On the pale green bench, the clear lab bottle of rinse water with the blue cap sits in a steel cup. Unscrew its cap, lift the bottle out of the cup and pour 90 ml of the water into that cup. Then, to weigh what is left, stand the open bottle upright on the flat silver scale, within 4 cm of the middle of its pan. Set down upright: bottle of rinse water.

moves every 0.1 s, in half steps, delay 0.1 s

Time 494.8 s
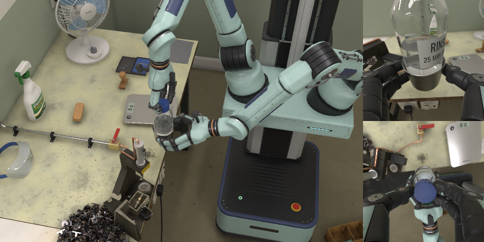C547 R482793543500600500525500597035t500472676i515529677m485529677e517705622 L484831543408534518520500598065t500546676i515457678m485460678e606740534

R502504498500412500500
R504504499500412500500
R504504501500412500500
R504504501500414500500
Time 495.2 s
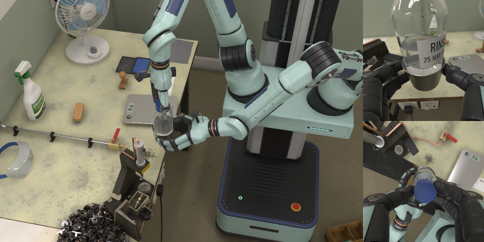C547 R482793542500600501462499593035t500472676i515529677m485529677e517705622 L484831543408534518519500598065t500546676i515456678m485460678e606740534

R504504501500414500500
R504504501500412500500
R504504503498412498500
R504504503498412498500
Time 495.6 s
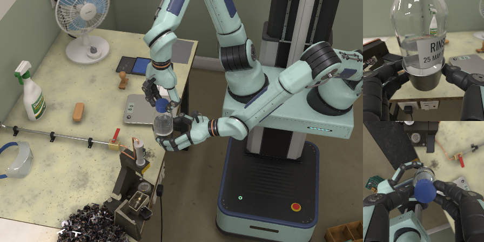C547 R483793543500600500415499553035t500472676i515529677m485529677e517705623 L484831543408534518519500598065t500546676i515456678m485460678e606740534

R504504503500412500500
R504504503500414500500e493504505
R504504503500414498500
R502504502500412498500
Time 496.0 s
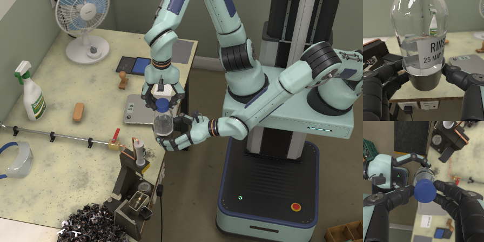C547 R483792543500600500400500492035t500472676i515529677m485529677e516705624 L484831543408534518519500598065t500546676i515456678m485460678e606740534

R502504502500412500500
R502504502500412500500
R501506504500414498500
R500506502500414498500
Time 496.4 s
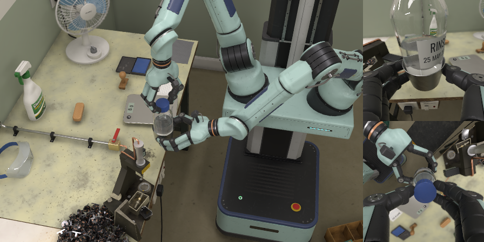C547 R483792543500600500425500434035t500472676i515529677m485530677e516706624 L484831543408534518519500598065t500546676i515456678m485460678e606740534

R500504502500414500500
R502504502500414500500
R502504502500416500500
R500506502500416500500
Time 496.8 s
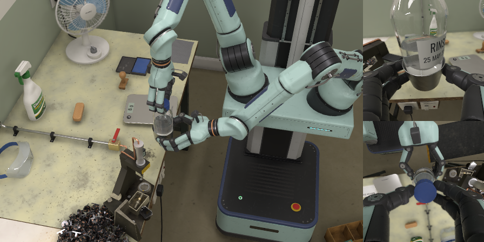C547 R483792544500600500477500403035t500473675i515529677m485530677e516706625 L484831543408534518519500598065t500546676i515456678m485460678e606740534

R498506502500416500500
R500504502502416498500
R500504500502416498500
R500504500500424500500
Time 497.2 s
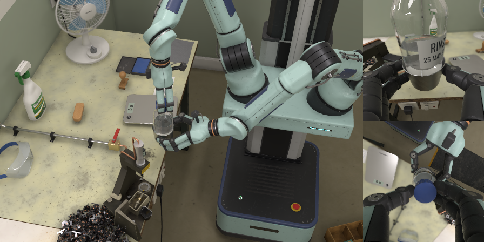C547 R482792544500600501537501407034t500473675i515529677m485530677e515706625 L484831543408534518520500598065t500546676i515456678m485460678e606740534

R500500500500454500500
R500496500500482500500
R500488500
R502478500
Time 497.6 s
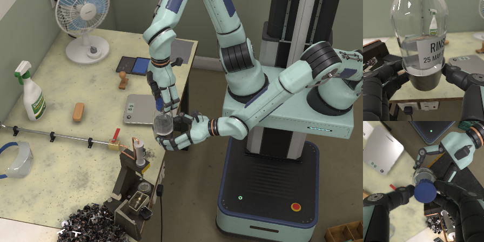C547 R482791544500600500555501417035t500473675i515529677m485530677e515706625 L484830543408534518520500598065t500546676i515456678m485461678e606739534

R502464500
R502458500
R502472500
R500490500
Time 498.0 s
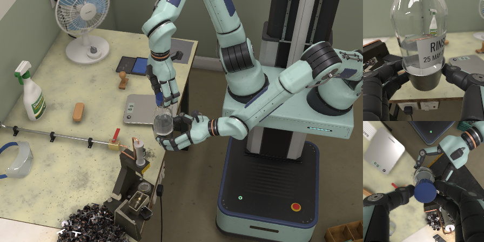C547 R483784544500600500555500417035t500473675i515529677m485530677e516706626 L484830543408534518520500598065t500546676i515456678m485460678e606740534

R500498500
hold
R498498502500502500500
R489498509500508500500
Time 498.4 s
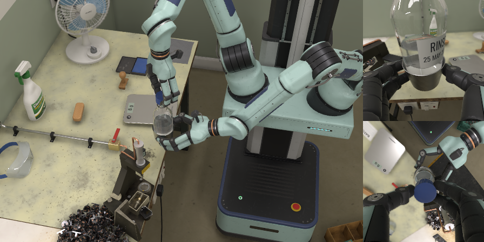C547 R482784544500600500555500417035t500473675i515529677m485530677e516706626 L484831543408534518520500598065t500546676i515456678m485460678e606740534

R480496517500516500500t500532486i500472490
R472492527500522500500
R466492532500526500500
R459496535500532500500
